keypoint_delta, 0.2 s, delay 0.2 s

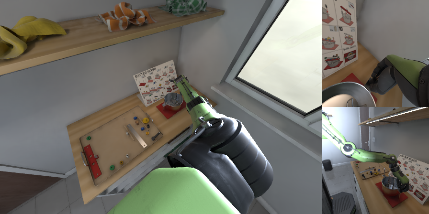R 191 668 681, 2 100 2, 63 -3 78, 20, tips 15 28 124, 23 62 126, 6 64 126, -10 43 55. Base. Head -41 53. Camera 800, 0 80 61, 100 0 0

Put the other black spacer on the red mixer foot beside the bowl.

R500473501488500489512500509t500493500i500510500m500508500r500498509 B500500500 E500500
